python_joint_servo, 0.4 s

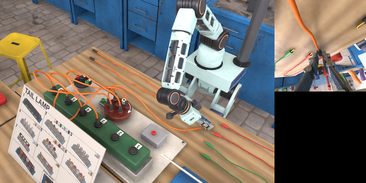R joints 6 42 20 100 21 72 38, 373 201 35, -56 43 -71, -61 -80 0, 14. Torso joints 302. Base. Camera 1143 438 905, -57 -47 -68, -65 76 2
arm.servo_j([0.100, 0.727, 0.347, 1.752, 0.365, 1.257, 0.664])
arm.gripper.move(0.014)
torso.move(0.302)
base.move(0.000, 0.000, 0.000)

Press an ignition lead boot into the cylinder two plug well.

arm.servo_j([0.111, 0.724, 0.343, 1.773, 0.362, 1.247, 0.648])
arm.gripper.move(0.000)
